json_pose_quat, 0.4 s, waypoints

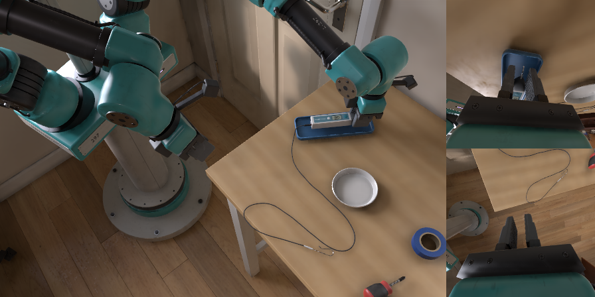R 622 -154 217, 34 31 -89, 90 -37 22, 18. L 809 200 34, -5 -5 -100, 62 -78 0, 23. Camera 959 -420 842, -40 38 -83, 81 58 -12
{"right": {"position": [0.622, -0.154, 0.217], "rotation": [0.026, -0.793, -0.561, -0.235], "gripper": 0.018}, "left": {"position": [0.809, 0.200, 0.034], "rotation": [0.013, 0.944, 0.329, -0.032], "gripper": 0.023}}

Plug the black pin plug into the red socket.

{"left": {"position": [0.805, 0.200, 0.020], "rotation": [0.014, 0.941, 0.335, -0.038], "gripper": 0.000}}
